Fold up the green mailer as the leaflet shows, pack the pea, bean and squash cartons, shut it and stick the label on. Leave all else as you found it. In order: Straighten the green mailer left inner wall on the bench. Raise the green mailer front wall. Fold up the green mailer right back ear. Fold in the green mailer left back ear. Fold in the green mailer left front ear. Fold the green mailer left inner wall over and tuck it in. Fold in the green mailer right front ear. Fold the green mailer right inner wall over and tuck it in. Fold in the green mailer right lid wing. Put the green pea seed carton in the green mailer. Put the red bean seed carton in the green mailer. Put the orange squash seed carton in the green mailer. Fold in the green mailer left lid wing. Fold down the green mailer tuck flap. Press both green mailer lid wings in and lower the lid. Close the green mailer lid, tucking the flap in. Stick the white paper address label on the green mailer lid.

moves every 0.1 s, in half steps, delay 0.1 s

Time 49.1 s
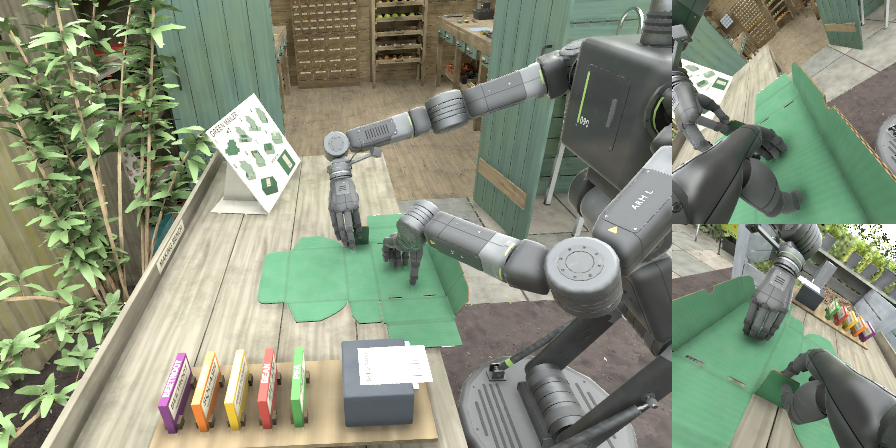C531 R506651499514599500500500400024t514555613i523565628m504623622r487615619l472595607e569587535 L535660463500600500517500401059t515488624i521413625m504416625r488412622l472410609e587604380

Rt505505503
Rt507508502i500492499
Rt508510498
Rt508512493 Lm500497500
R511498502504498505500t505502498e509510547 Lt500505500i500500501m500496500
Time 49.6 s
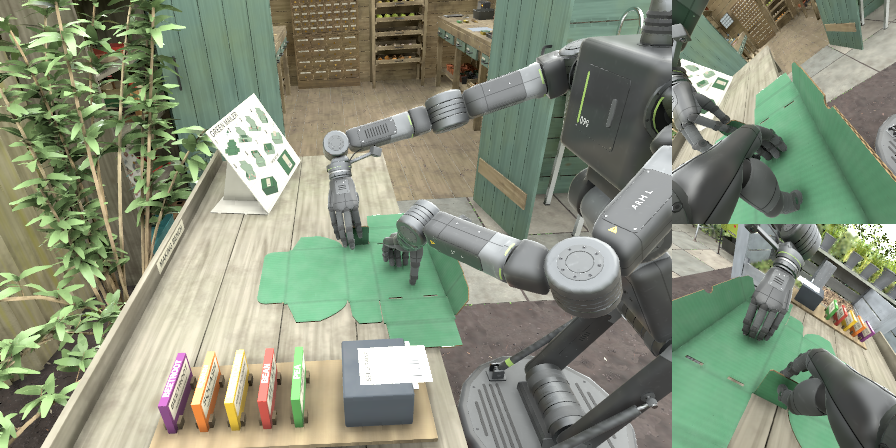C531 R505651499514599500500500400026t517554620i525566629m504623622r487615619l472595607e569587535 L535660463500600500516500401059t515488624i521413625m504416625r488412622l472410609e587604380

R521492505506496512500 L507526490t500506501i500499501m500495501r500499500l500499500
R533488508507496515500 Lt500507500i500498500m500496501r500498500
R541488511509496518500t501497499 Lt499508500
R547490513511496522500t500492501 L507526490t499509500i499497500m500497501
R552494509515494525500t499491501i500493499 Lt499510500
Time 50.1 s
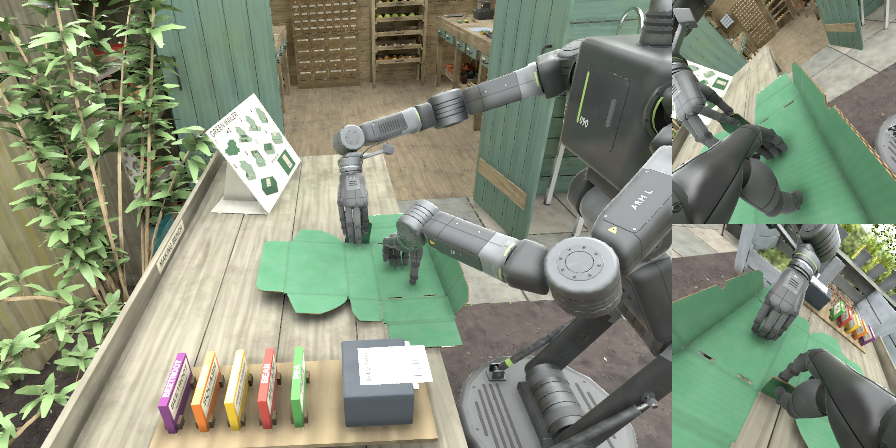C531 R511649501502600507502507400030t519548620i524563628m504623622r487615619l472595607e573591552 L535660463500600500517500401061t516489624i522413625m504413625r488410622l472409609e587604380

R554500503515494525500t499496499i500494499 Lt499511500i499496500m500496501
R552508499515492527500t500500499 Lm500496501
R546516500514492529500t500501499 Lt500506499i499497500
R537520499512492525500e522500535
R520512499 L506524495t500498500i499501500m500500501
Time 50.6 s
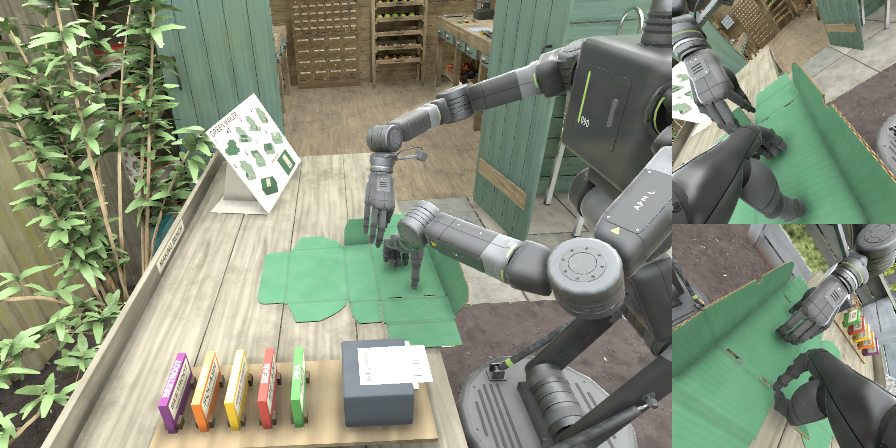C531 R522651502477596519504520402032t518543620i524556627m504623622r487615619l472595607e582592569 L535660462499600500517500401073t515499624i521411625m504411625r488410622l472409609e587604380

R506504499502498504500 Lt501491501i499504501m500502501
Lt501488501i500505500
hold
L500500500500500500500
hold
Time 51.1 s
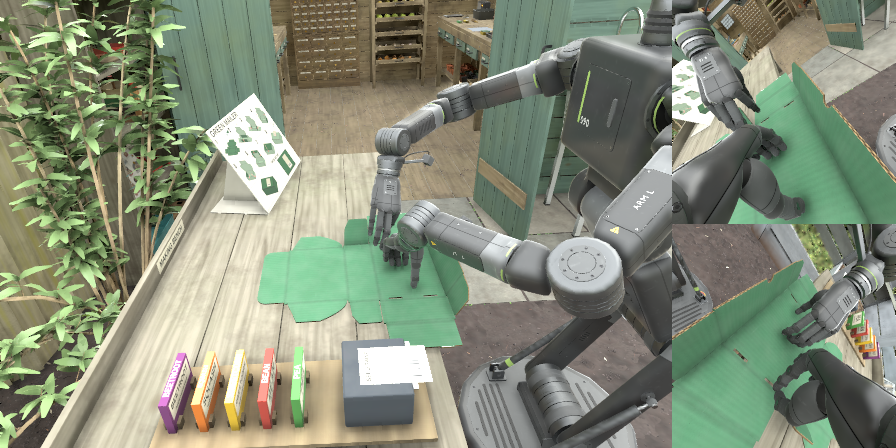C531 R524652502474594520505522403032t518543620i524556627m504623622r487615619l472595607e584592572 L535660462499600500517500401069t515496624i521412625m504412625r488410622l472409609e587604380

L500500500t500492500
Lt500493500
hold
Rt498480503i498503500 Lt500498500i500499501
Rt497471505i498501500 Lt500501500i500498501m500499500
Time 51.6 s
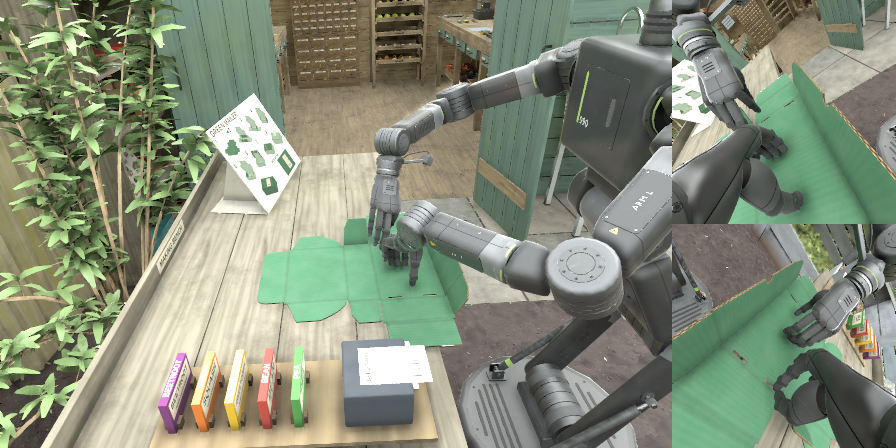C531 R523652502474594520505522403032t518542620i524556627m504623622r487615619l472595607e584592572 L535659462499600500517501401060t515489625i521416625m504413625r488410622l472409609e587604380

Rt497468504i498499500 Lt500502500i500498500
Rt498479501i499496498 Lt500503500i500498500
Ri500499500
Ri500501500 Lt500503500m500499500
Ri500499499 Lt500503500i500499500
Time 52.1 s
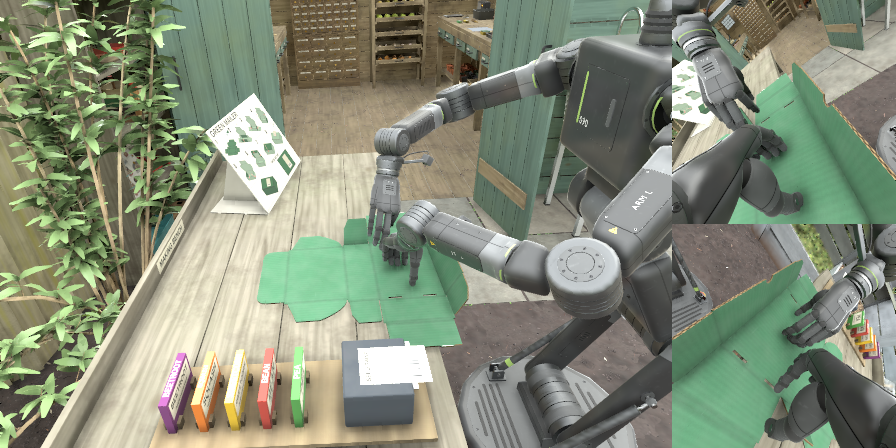C531 R523652502474594520505522403068t515507624i522556627m504623622r487615619l472595607e584592572 L535660462499600501517501401064t515491625i521412626m504412625r488410622l472409609e587604380

Ri500501500 Lt500503500
Ri500499499
Ri500497498 Lt500503500
Ri500497498
Ri499496498
Ri499496497
Ri499496497
Ri500496497
Ri500496496
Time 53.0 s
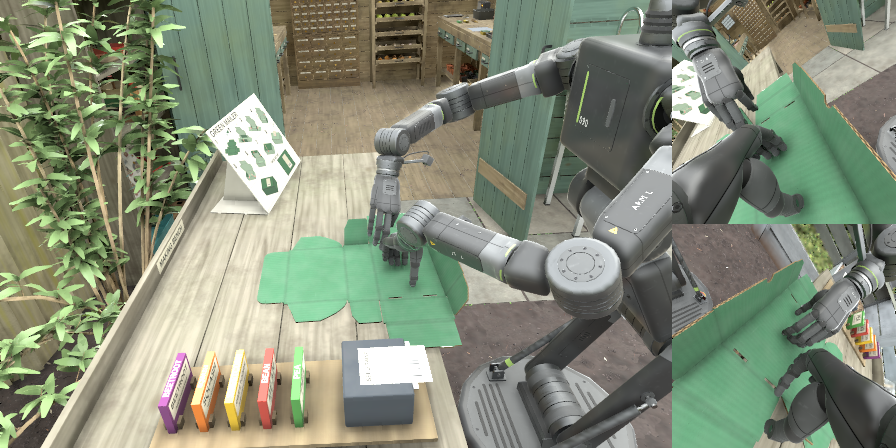C531 R523652502474594520505522403064t515506624i520547621m504623622r487615619l472595607e584592572 L535660462499600501517501401066t515493625i521412626m504412625r488410622l472409609e587604380

R503496499i500496496
Ri500496496
Ri500496496
R503498499i499496496
Ri499497496
hold
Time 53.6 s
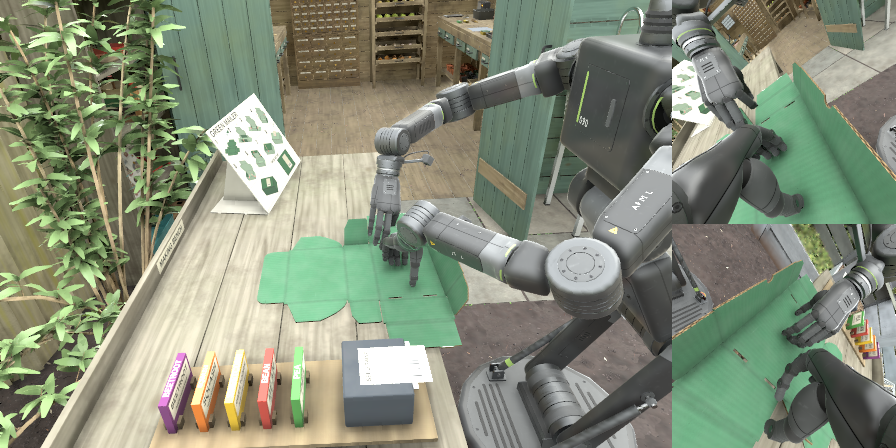C531 R523651502474594520505522403060t515506624i521540614m504623622r487615619l472595607e584592572 L535660462499600501517501401066t515493625i521412626m504412625r488410622l472409609e587604380

R499494502494506498500 L505506493t500496500i500504500m500502500r500502500l501501500
R494486505482514498500 L506512487497500501500t500491500i500506500m500504500
R486482510473520493500 L508520481496500499500t500489500i500507500l500501500
R482482512468520493500 L509528480494500498500t500494500i500504500
R478482511466520493500 L509532480t500498500i500503500m500501500
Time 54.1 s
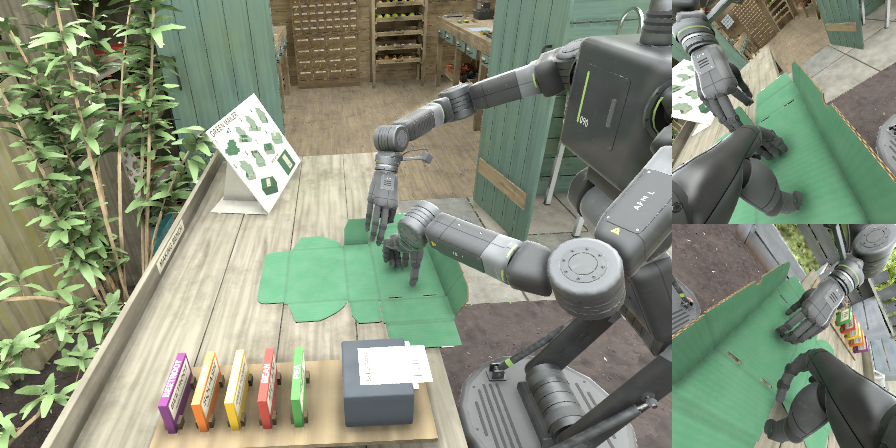C531 R522650503477597512497512401060t515506624i520538611m504623622r487615619l472595607e586593574 L535660461499600500517500401060t515488625i521414626m504413625r488412622l473410609e588604379

R473484511464518492500 Lt500501500i500502500
R470484511464514492500 L509532484495500497500t500503500
R468486512463510494500 Lt500505500i500503500m500502500
R468488512463506494500 Li500502500
R465488512463500494500 Lt500506500
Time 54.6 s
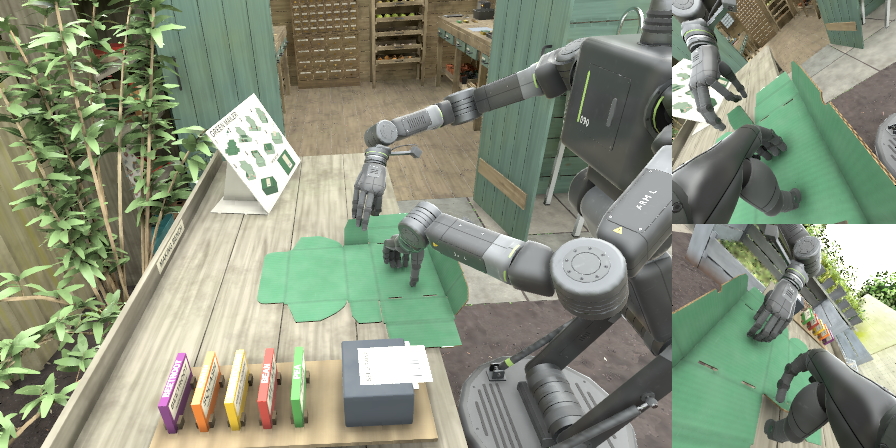C531 R516646505484597484483482403060t515506624i520538611m504623622r487615619l472595607e590597576 L535660460499600500517500401059t515486624i521412625m504412625r488412622l472411609e588604379

R459492513463496494500
R453496511463494494500
R458506500467496495500 Lm501501501
R474520485480498498500
R489530473494498498500 Lt500506501
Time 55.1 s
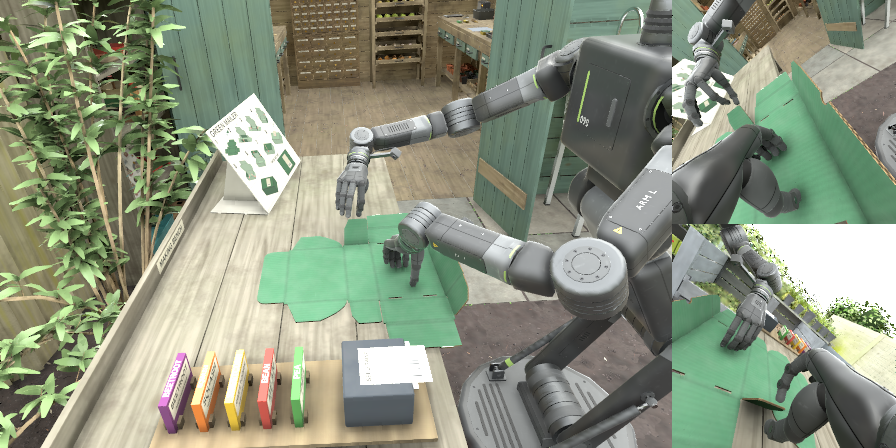C531 R506644507490588454484453414060t515506624i520538611m504623622r487615619l472595607e586602565 L535660460499600500517500401060t515486624i521411625m504411625r488412622l472411609e588604378

R498530467504498498500
R499522470513494495500 Lt500507501
R499514477524488490500
R497504483531486487500
R500502486535484488500
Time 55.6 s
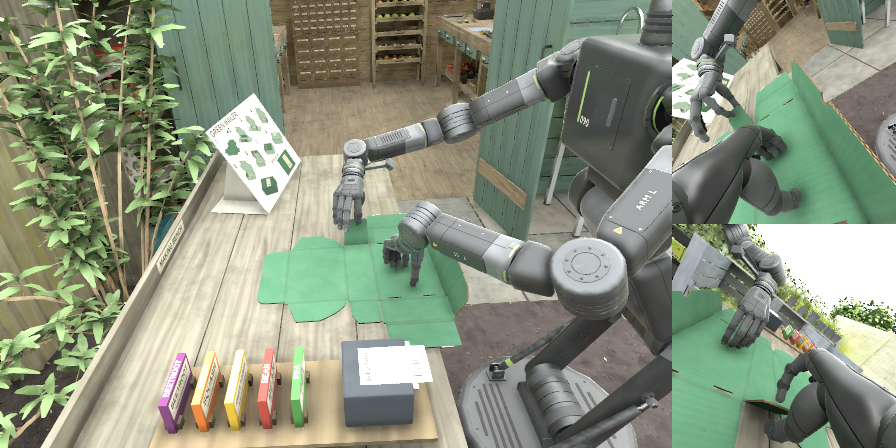C531 R505651501495590457486457411060t515506624i520538611m504623622r487615619l472595607e580602556 L535660460499600500517500401060t515486624i521411625m504411625r488412622l472411609e588604379

R501502488535484488500
R501500488535486488500
R502500489537486489500
R507498490537486489500
R505496493530490492500
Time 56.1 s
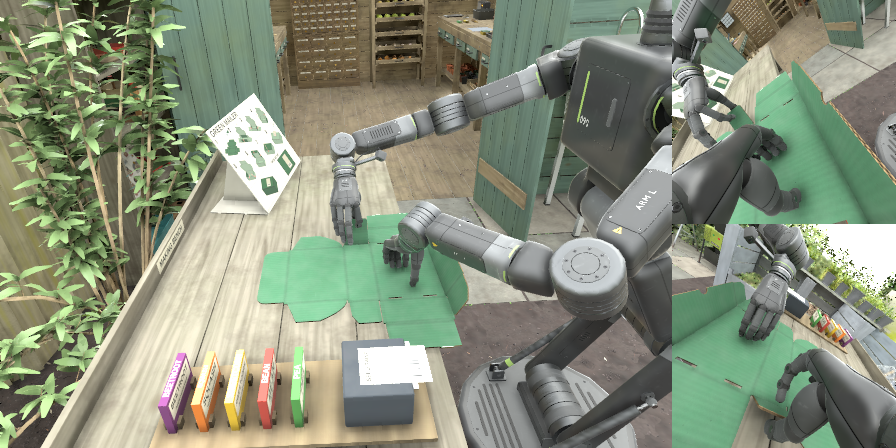C531 R506652500510599486495487401060t515506624i520538611m504623622r487615619l472595607e572592544 L535660460499600500517500401060t515486624i521411625m504411625r488412622l472411609e588604379

hold
R501498498
hold
hold
hold
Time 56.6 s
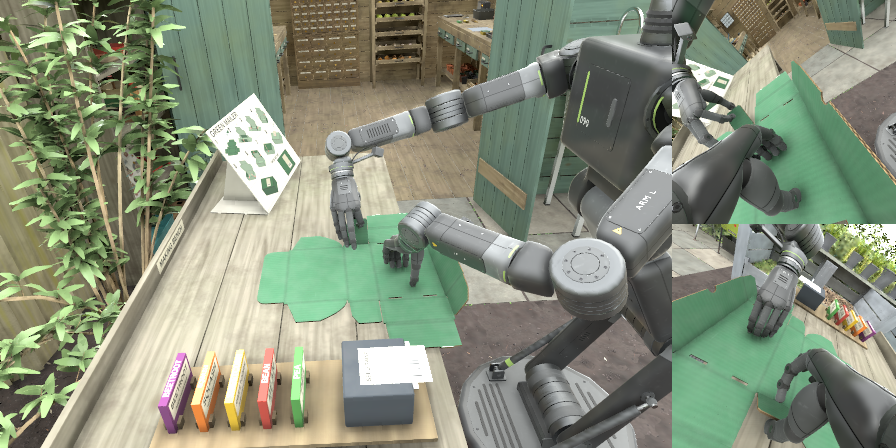C531 R507652500514599500499500400060t515506624i520538611m504623622r487615619l472595607e570588539 L535660460499600500517500401060t515486624i521411625m504411625r488412622l472411609e588604379

hold
hold
R499500497
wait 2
R499498497
hold
Rt501507500
Rt503523500
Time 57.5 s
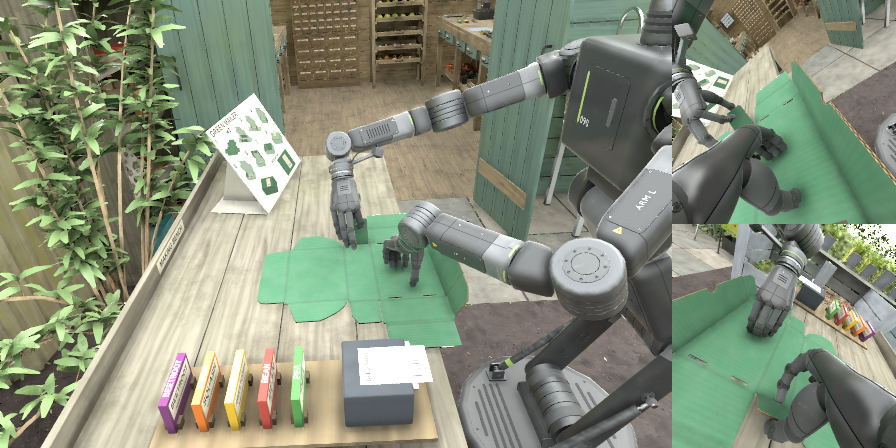C531 R507652499514599500499500400060t515506624i520538611m504623622r487615619l472595607e569588539 L535660460499600500517500401060t515486624i521411625m504411625r488412622l472411609e588604379

Rt502523501
Rt503526498
Rt503529493
Rt502528492i500499500
Rt502528492i499496499
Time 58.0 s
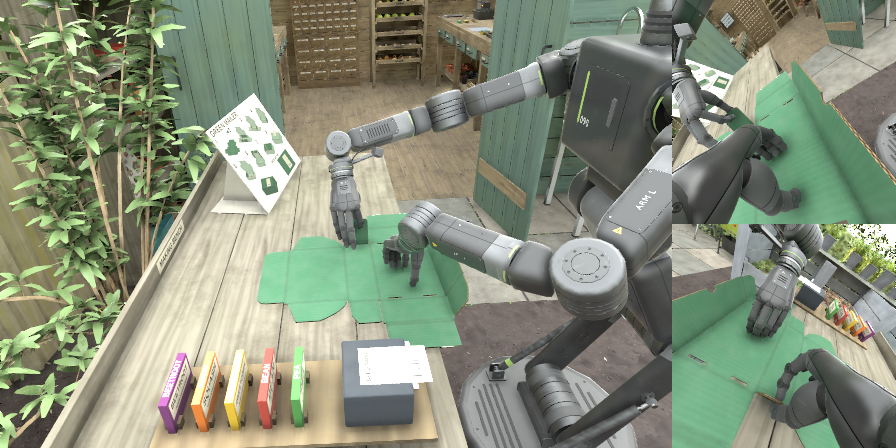C531 R506652499513599500499500400038t517529625i520540612m504623622r487615619l472595607e569588539 L535660460499600500517500401060t515486624i521411625m504411625r488412622l472411609e588604379

Rt501528491i498493498
Rt500528491i499492497
Rt500529491i499491495
R501504496500498500500t500528490i499489492
hold
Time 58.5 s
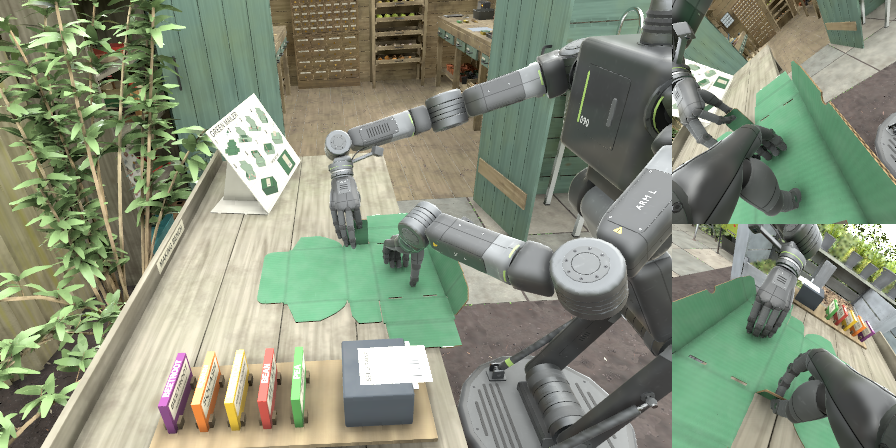C531 R507651500514599500499500400035t517534626i520544616m504623622r487615619l472595607e569588539 L535660460499600500517500401060t515486624i521411625m504411625r488412622l472411609e588604379

hold
hold
R510500492504498508500e510508548 L507530486i500502500
R524494487507498515500 Lt500508500i500501500m500501500r500499500
R537490484509496518500 Lt500510500i499500500m500500501r500498500l500498500
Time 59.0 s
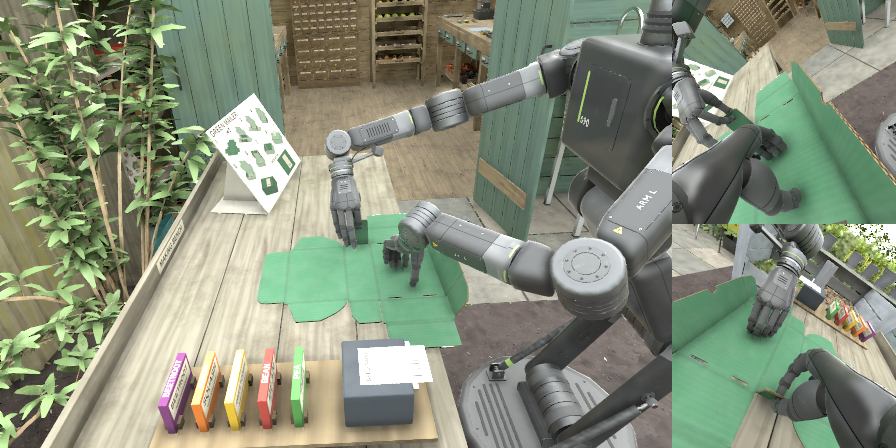C531 R507651499512599501500501400034t516534626i520544616m504623622r487615619l472595607e570588541 L535660460499600500517500401059t515485624i521411625m504411625r488412622l472411609e588604379

R546492483511496522500 L509528487i499499500
R551496482513494524500 Lt500512500m500499501
R556502485515494525500 L507528486t500513500
R556510490515492525500 Lt500513500
R555518494513492526500 Lt501514500
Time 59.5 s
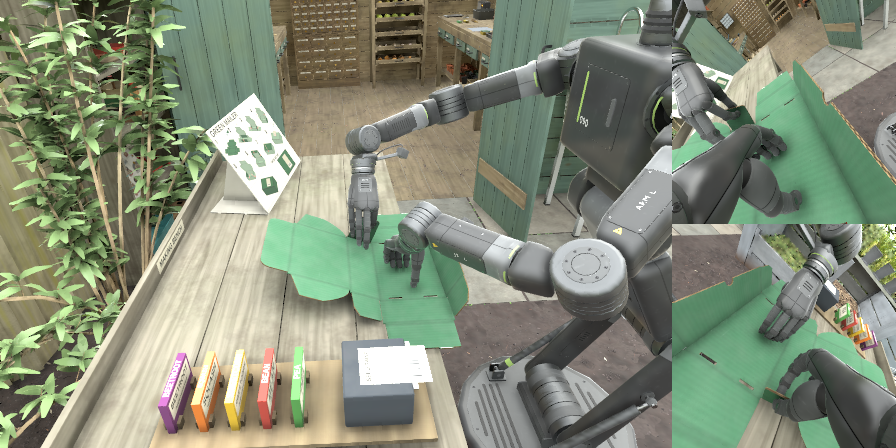C531 R515649497492599513502513401035t513534626i520545616m504623622r487615619l472595607e576589561 L536660460500600500517500401062t515489624i521412625m505412625r488410622l472409608e588604378

R552528495513490526500 Lt501513500i499498501m499498502
R548536494513490524500 Lm499498502
R538540494511490520500 Lt500506499
R523540499 Lt500491501i500504500m500502501
R509536504 Lt500476501i500511500m500506500
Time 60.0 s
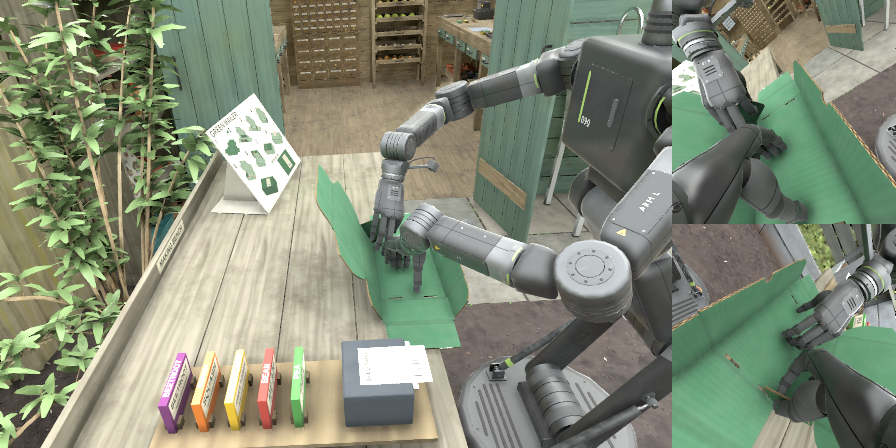C531 R525653497469592522504525403036t513533626i520545616m504623622r487615619l472595607e582591570 L536660460499600501517502401079t515504624i521410626m504410625r488410622l472409608e589604378

R503536507e503506499 Lt501462498i500518499m500509499
R497536508 Lt502460496i500520499m500510499
R494536508 Lt502468496i500516499
R493540510i500491495m501500500 L502520494t501488498i500507500m500499501
Rm503500500 L504498488492500497500t499521502i501499500m500498501r500507500l500505501
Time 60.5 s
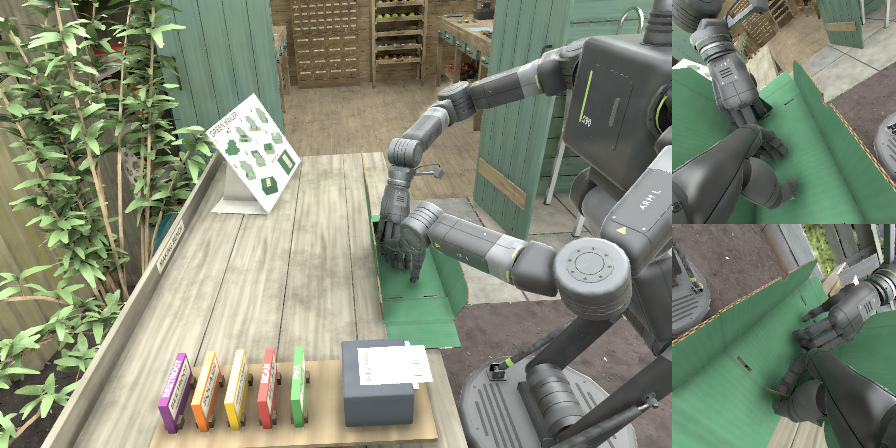C531 R527657498466592521505523403036t514534626i520545616m502624621r487615619l472595607e584592571 L536660460499600500517500401033t516468622i520420625m504420624r488410622l472409608e588604379

Rm503499501 L505478475492494497500t499528503i501492501m500493501r500502500l500501500
L506468446496478499500t499524501i501488500m500492500r500498500l500498499
L510466419500466500500i500492500m500494500l501499500
Ri500492495 L518474408502460501500i500498500
L514478413504460501500i500501500l500501500
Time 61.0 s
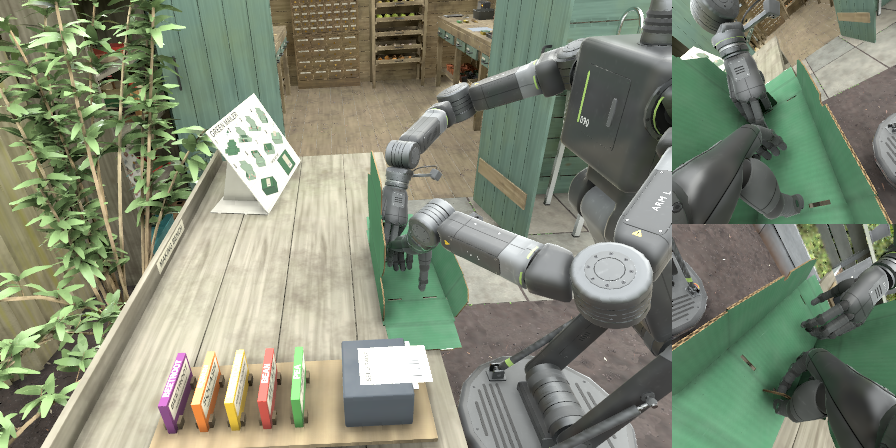C531 R526658498466592518505521402037t513535625i520545616m501628619r487615619l472595607e584593572 L538655450500600497530497405069t515494624i521410626m504411625r488411622l472409608e593601369

L506486417506458499500l500498500
L496490422510460500500
L488494426513460499500
L481496429516462501500
L476500433518462502500l500501500e543480466
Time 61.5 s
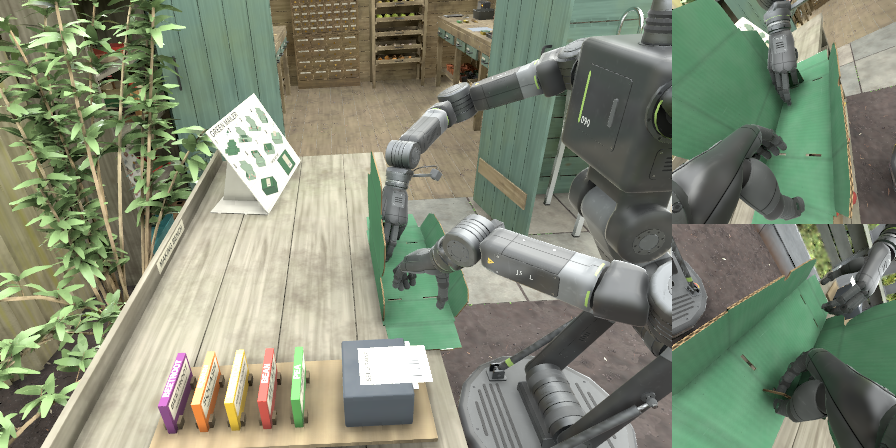C531 R526658498466592518505521402037t513535625i520545616m501629619r487615619l472595607e584593572 L539651430500600504561504421070t515496624i521411626m504411625r488410622l473409608e608596354

L476502442517468504500
L484502467l500501501
Ll500501501
hold
Ll500499500
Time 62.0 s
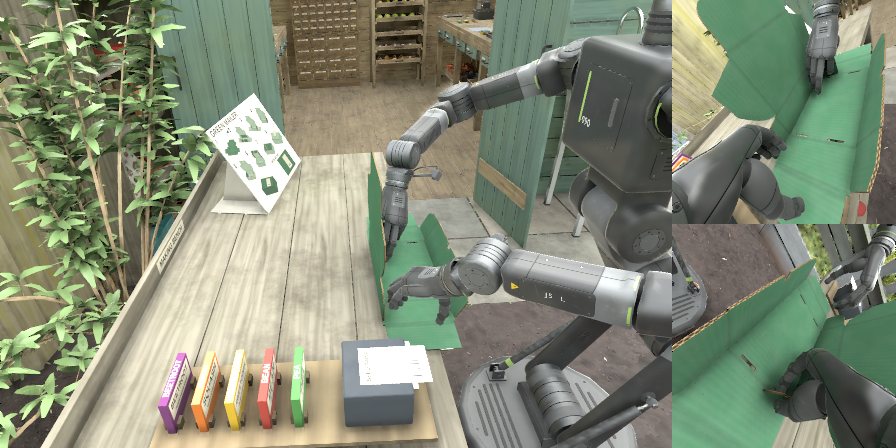C531 R526658498466592518505521402037t513535625i520546616m501629619r487615619l472595607e584593572 L535651419495599514576513436070t515496624i521411626m504411625r488410622l473409609e615593349

hold
hold
L497502501
L493504500501500498500
hold
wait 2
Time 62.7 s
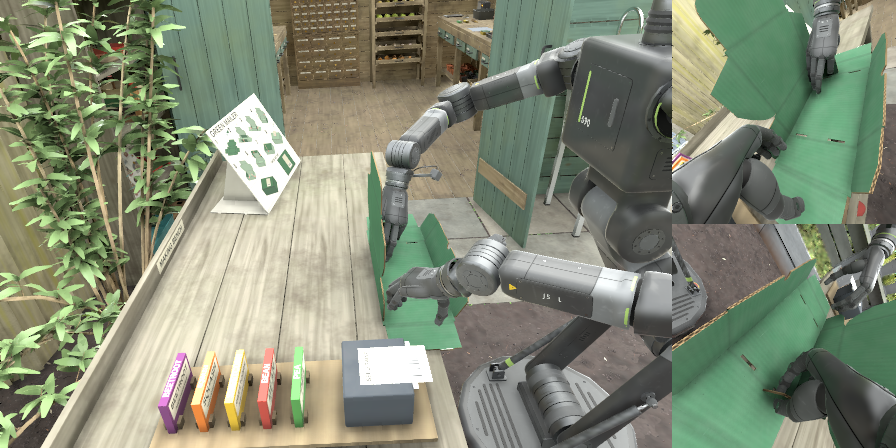C531 R526658498466592518505521402037t513535625i520546616m501629619r487615619l472595607e584593572 L535651420496599515576513436070t515496624i521411626m504411625r488410622l473410609e614594349

L484502470506490499500
R503528507 L471504446510480500500
R504528508 L459506447512472501500
R506528509 L452506472513470502500
L445504496511470505500
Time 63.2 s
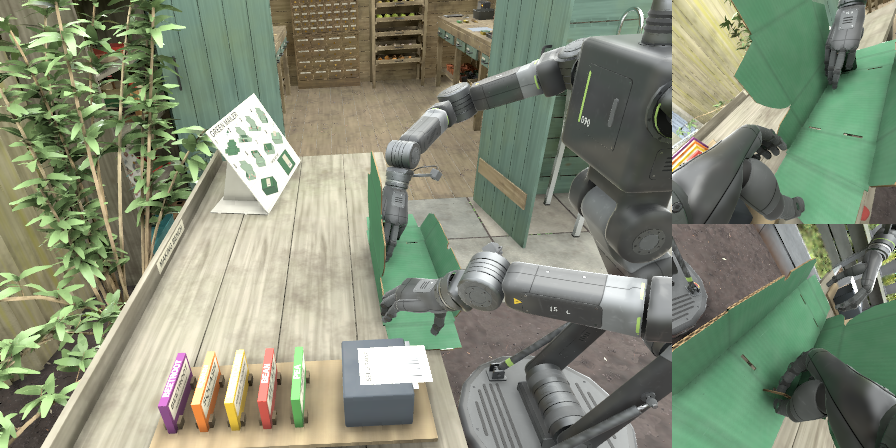C531 R526658498466592518505521402037t513536625i521546616m501629619r487615619l472595607e584593572 L530652412494598520583516446070t515496624i521411626m504411625r488410622l473410609e616593348

L448504520507470505500
L471502553503470502500
L502502574499472502500
L538500568493478503500
L564498549489484505500
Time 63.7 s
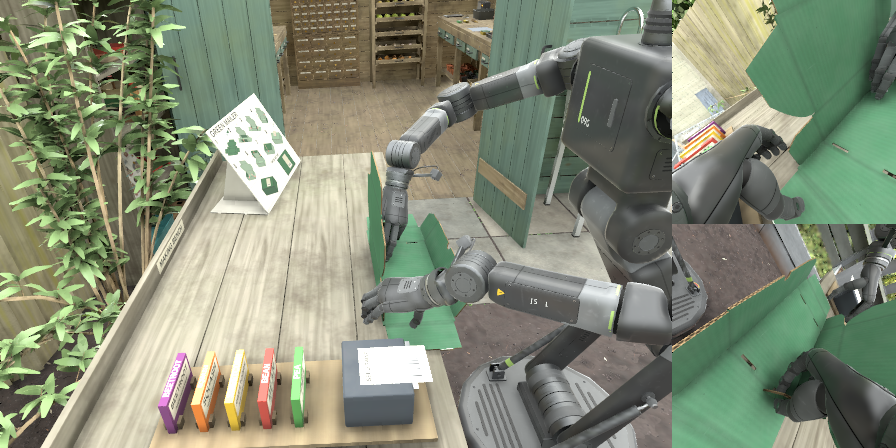C531 R526658498466592518505521402037t513536625i521546616m501629618r487615619l472595607e585593572 L522653419486596523593520469070t515496624i521411626m504411625r488410622l473410609e613602354

L570498550485488507500
L561500566485490507500
L537502587484486509500
L513502597485484507500
L492502599489484505500i501501500
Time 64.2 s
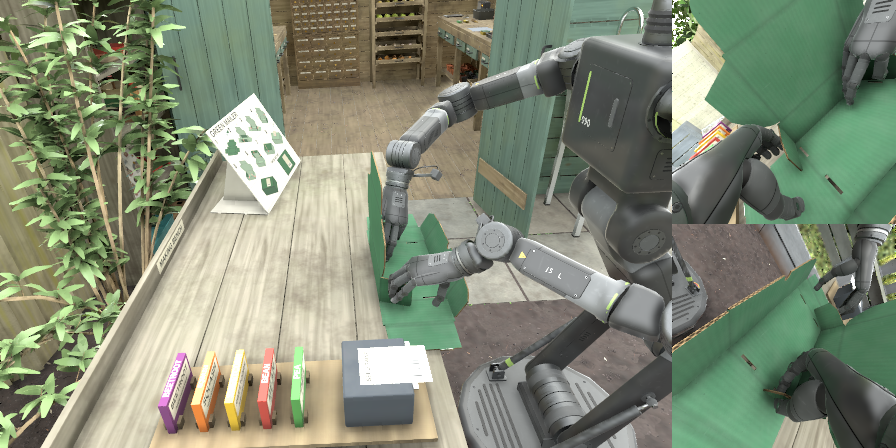C531 R526658498466592518505521402037t512536625i521546616m501629618r487615619l472595607e585593572 L535653433478597510595523480071t515496624i520410625m504411625r488410622l473410609e619615362

L479502587494486501500e456544591
L477502555497492501500e466522559
L483494525498496499500e476504527
L500460500497500486500i500499500
L519424486498504474500m500498500
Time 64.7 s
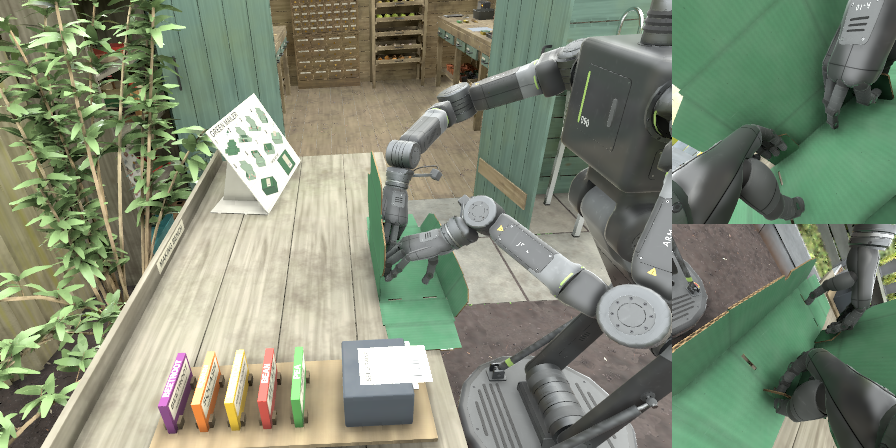C531 R526658498466592518505521402037t512536625i521546616m500630618r487615619l472595607e584593572 L533653450476597502596524489069t515496624i521411625m504412625r488410622l473410609e611625380

L547424464501510474500m500498500
L570452444505514482500
L584476427511518488500
L588488422516520491500
L590494426517520493500
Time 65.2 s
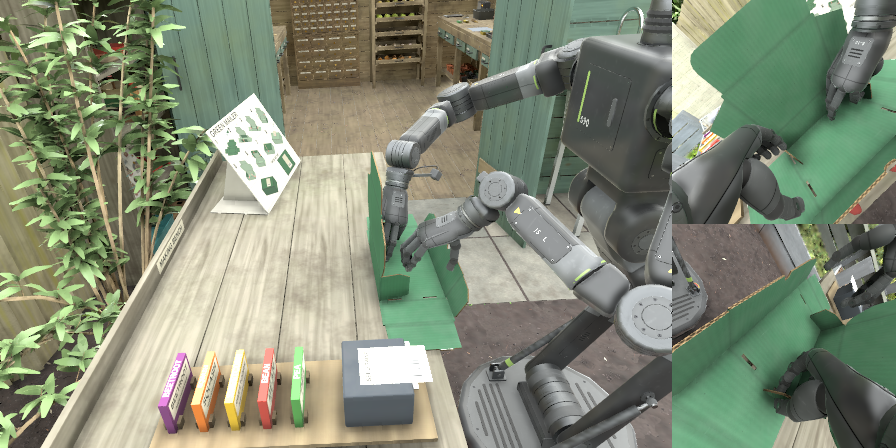C531 R526658498466592518505521402037t512536625i521546616m500630618r487615619l472595607e584593572 L546639441492599507598509481071t515496624i521411625m504410625r488410622l473410609e613617368

L591498434519518494500
L588508449518516498500e602392405
L583520460518514502500
L571538471516510509500
L555552480514508512500
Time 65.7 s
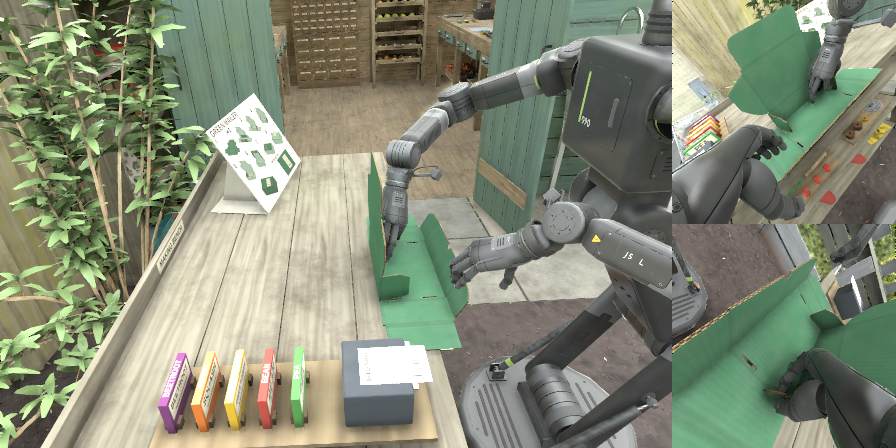C531 R526658498466592518504521402037t512536625i521546616m500630618r487615619l472595607e585593572 L568640426496597522594511468071t515496624i521411625m504410625r488410622l473409609e639594343

L530562489509504511500
L501560496504500508500
L470544501497496505500
L448522505489490505500
L436498519482484505500
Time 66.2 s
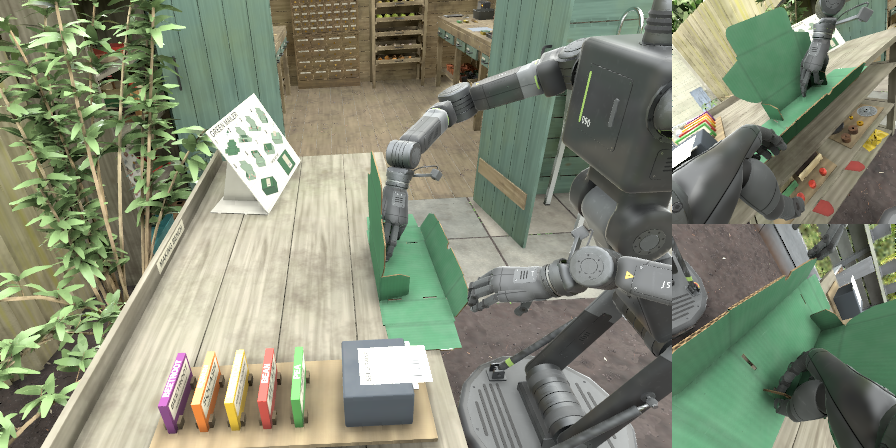C531 R526658498466592518504521402037t512536625i521546616m500630618r487615619l472595607e585593572 L574653423488595528592521467070t515496624i521411625m504412625r488410622l473410609e649593342

L438492537474478502500
L449486560471476500500m500501501
L461480575472476498500m501501501
R504528508 L475480582481486489500m501500501
L487482586489496480500m500501500
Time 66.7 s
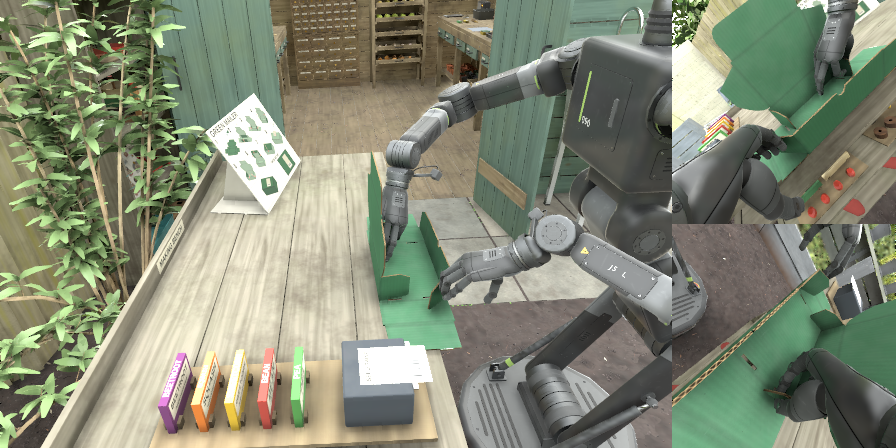C531 R526658498466592518504521402037t512536625i521546616m500630618r487615619l472595607e585593572 L561651432481598507596520480070t515496624i521412626m504410625r488410622l473409609e639619360

L505492581494500477500
L514496571496502481500
L511476537502502494500e470510530
L499452504507504507500
L497454473515506517500
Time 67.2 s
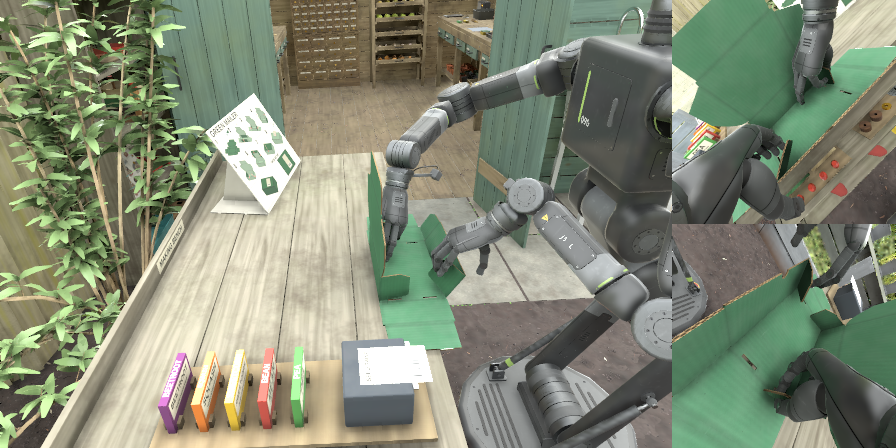C531 R526658498466592518505521402037t512536625i521546616m500630618r487615619l472595607e584593572 L562647449494600502598506482070t515496624i521410625m504411625r488410622l473409609e625630379

L500474454519506525500
L509494434521506529500
L516504421521504534500
L521512420517502536500
L526520428512500535500
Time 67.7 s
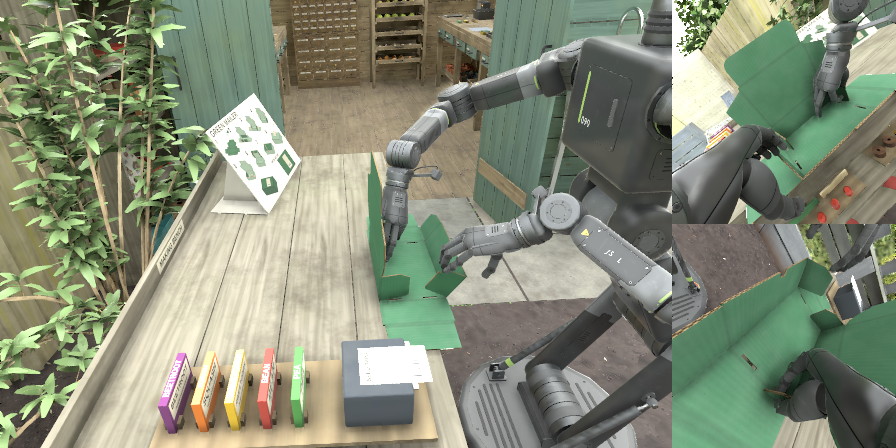C531 R526658498466592518505521402037t512536625i521546616m500630618r487615619l472595607e584593572 L562641437473595517593530480070t515496624i521410625m504411625r488410622l473409609e642619359

L528536442505496535500
L527550453498488535500
L523560467495484533500
L516560477495484528500e631556644
L507558486496486527500e608556671
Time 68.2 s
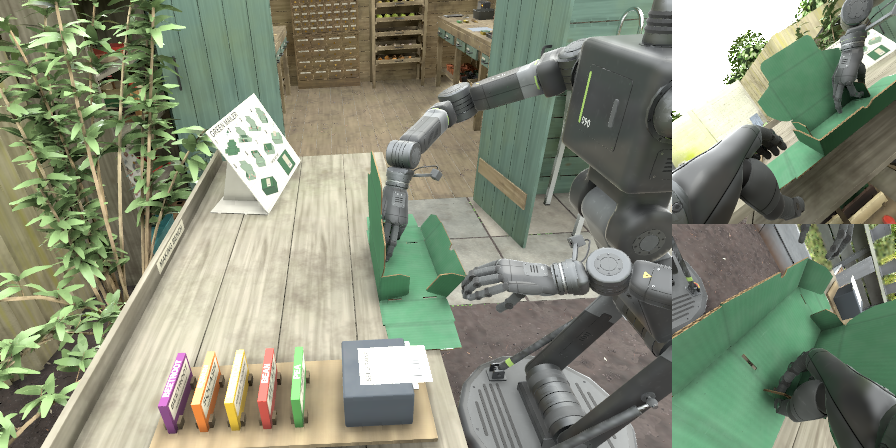C531 R526658498466592518504521402037t512536625i521546616m500630618r487615619l472595607e585593572 L568650422445581518580558486070t515496624i521410625m504411625r488410622l473409609e676615364

L502554494497488522500e580552694
L500552500496492517500e550546717
L499550502497494515500e517532711
L497534501499494516500e496518660
L497518501e492506582
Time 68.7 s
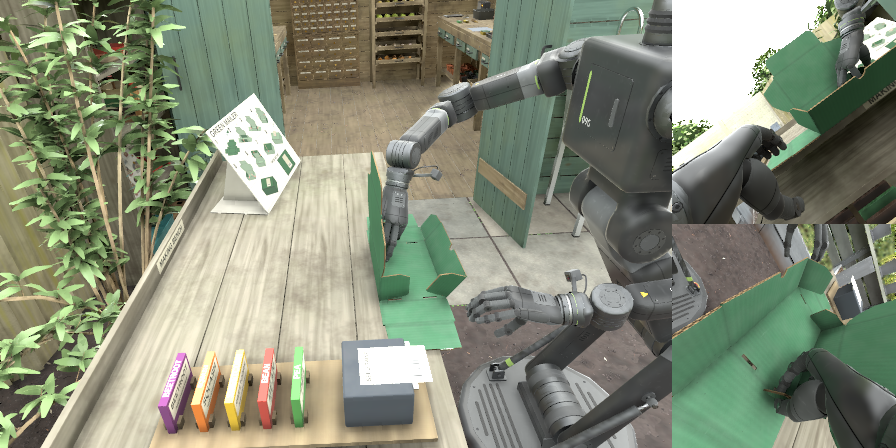C531 R526658498466592518504521402037t512536625i521546616m500630618r487615619l472595607e584593572 L570663420430571510570571491070t515496624i521410625m504411625r488410622l473409609e694627411

L497504501499498502500
hold
hold
L496500499
hold
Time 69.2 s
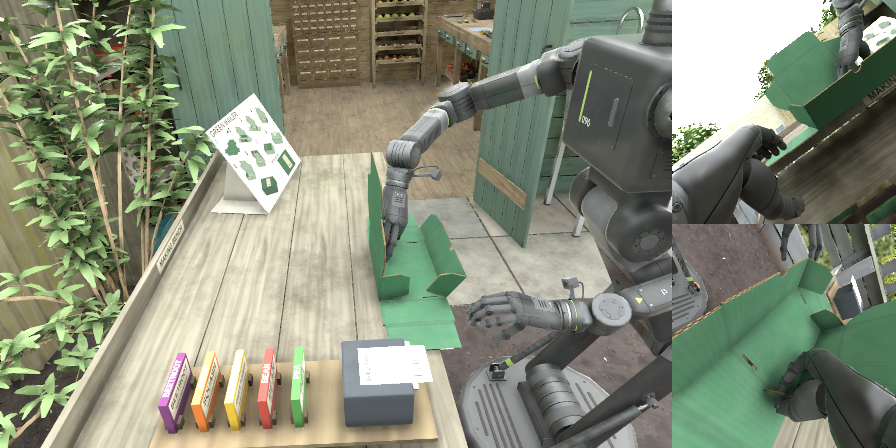C531 R526658498466592518504521402037t512536625i521546616m500630618r487615619l472595607e584593572 L570665420427568508567573492070t515496624i521410625m504411625r488410622l473409609e693628422

Le504500488
Le505498472
Le506498460
Le504496459
Le503498463
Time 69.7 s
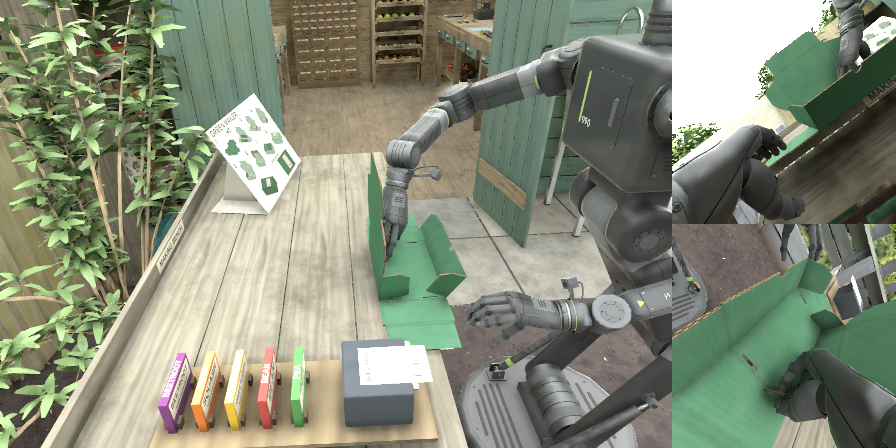C531 R526658498466592518504521402037t512536625i521546616m500630618r487615619l472595607e584593572 L570665420427568508567573492070t515496624i521410625m504411625r488410622l473409609e693627417

Le502496470
Le502498472
L498500499e501496474
Le501498477
L496516499501500506500
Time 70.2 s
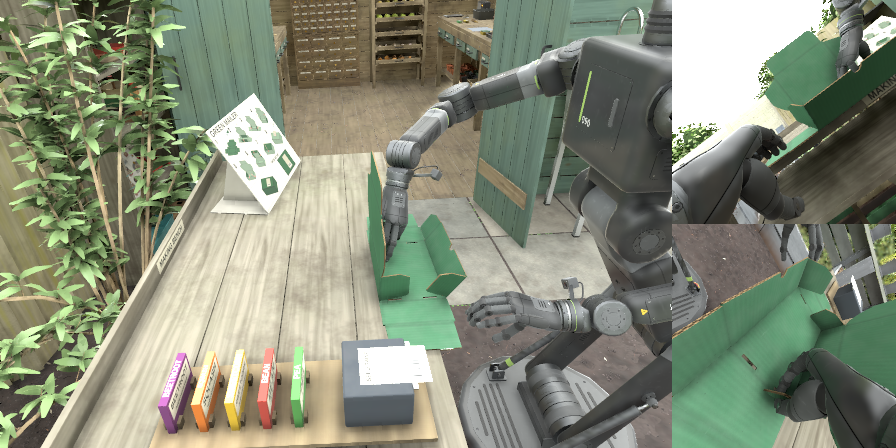C531 R526658498466592518504521402037t512536625i521546616m500630618r487615619l472595607e584593572 L570665420427568508567573492070t515496624i521410625m504411625r488410622l473409609e693627409

L490548500502500518500e476520527
L484570501503498527500e456530543
L479576502505498528500e440536531
L467564502502500521500e433536517
L452546499501500513500
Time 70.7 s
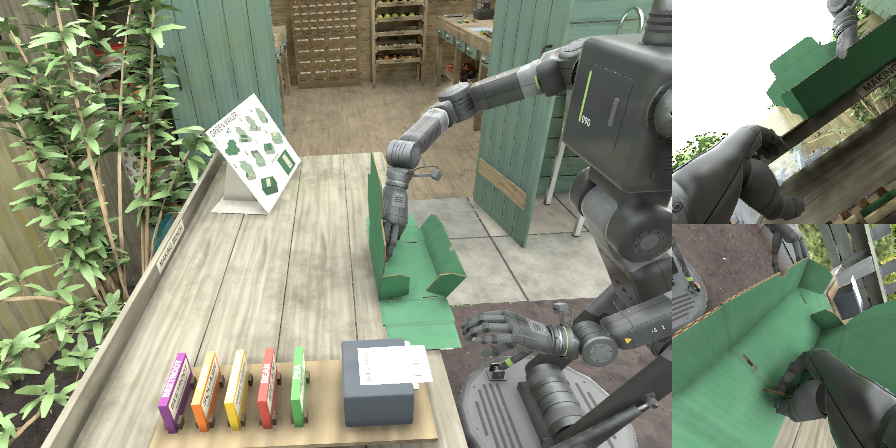C531 R526658498466592518504521402037t512536625i521546616m500630618r487615619l472595607e584593572 L566678420416554509554584494070t515496624i521410625m504411625r488410622l473409609e686632414

L441526498500500507500
L436510497501500503500
L448484498499500497500
L474450499500500493500
L496424502500502486500
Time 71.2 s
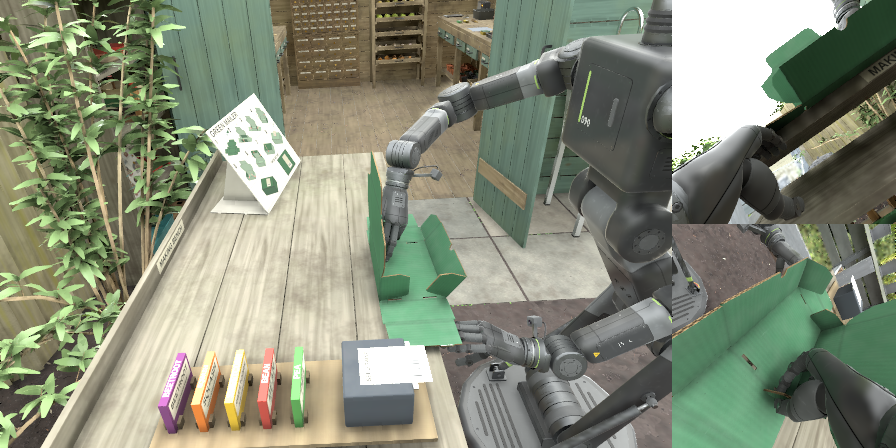C531 R526658498466592518504521402037t512536625i521546616m500630618r487615619l472595607e584593572 L553680420414550509550586494070t515496624i521410625m504411625r488410622l473409609e671638414

L509410508500506478500m500499500
L511404515504510473500
L513402524509516472500
L509406536511514474500
L504416547506510477500
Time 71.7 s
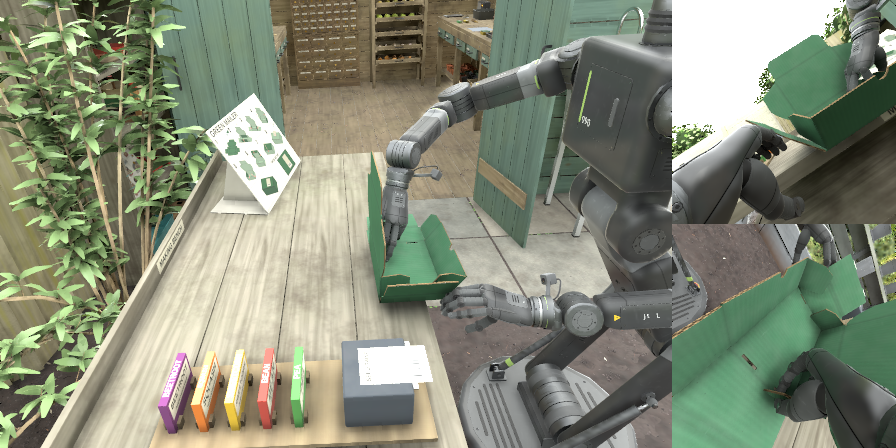C531 R526658498466592518504521402037t512536625i521546616m500630618r487615619l472595607e584593572 L557658424427566518566575492070t515496624i521412626m504411625r488410622l473409609e681632400

L501428559499500484500
L498442567490490493500
L495462567486482495500e504524614
L487482564485480490500e493520624
L474494552487484484500i502497500e467522584
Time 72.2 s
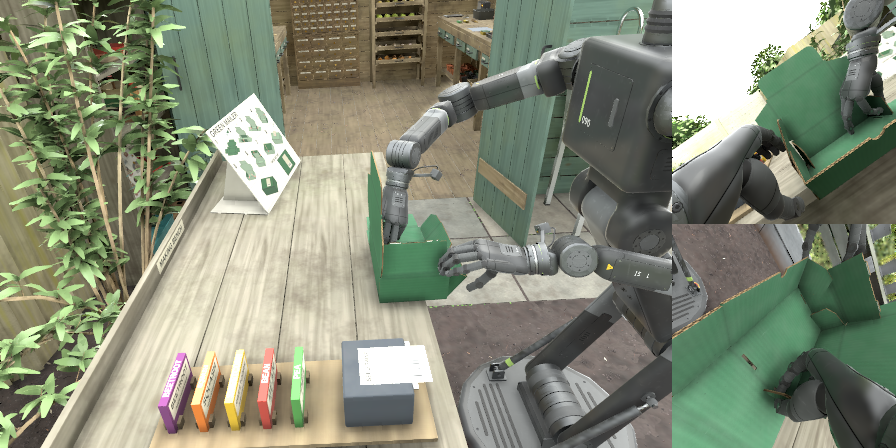C531 R526658498466592518505521402037t512536625i521546616m500630618r487615619l472595607e585593572 L557644438434574510574567494070t515496624i519412625m504411625r488410622l473409609e681634406

L455500530491492484500e433528519
L442504514493502483500i503498500e406532464
L443508505491506477500t501498501e392528438
L458512508488510472500t501497501e391516432
L474520513481510468500i503502500e393508436
